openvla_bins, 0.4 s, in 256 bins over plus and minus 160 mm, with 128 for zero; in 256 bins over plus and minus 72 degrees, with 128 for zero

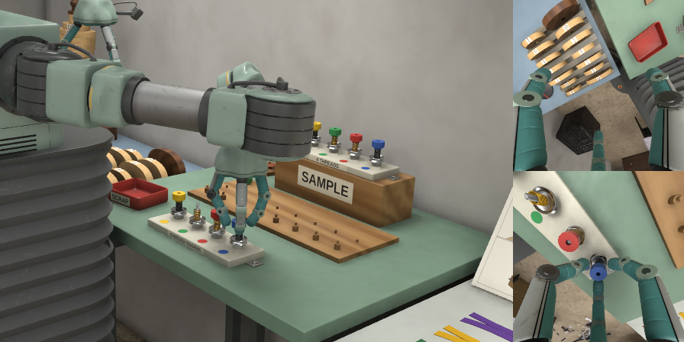R -31 89 1363, -4 95 30, 90 16 -41, 34, tips 0 -25 147, 22 12 147, -22 12 146. L -356 -236 1709, -4 95 30, 67 25 -70, 142, tips 0 82 147, 71 -41 147, -71 -41 147. Base. Camera 559, 4 -95 -30

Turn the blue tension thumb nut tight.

128 128 128 128 136 131 14 128 136 128 123 125 128 133 125 128 128 128 128 128 128 128 255 128 128 128 128 128 128 128 128 128 128 128 128
